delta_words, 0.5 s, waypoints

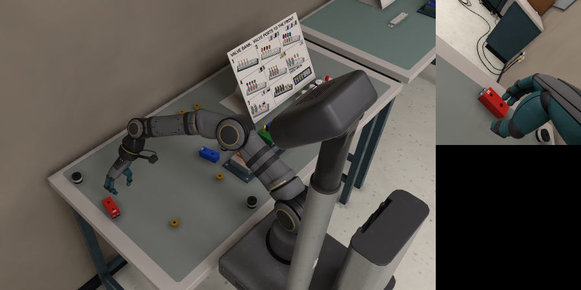R -308 1085 876, 1 100 0, -81 0 -59, 35, tips 12 15 104, 20 63 105, 6 63 105. Base. Camera 1173, 0 71 70, 100 0 0

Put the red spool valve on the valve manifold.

R left 45 down 32 near 26 cw 1 open 1t500500500i500500500m500500500 B500500500
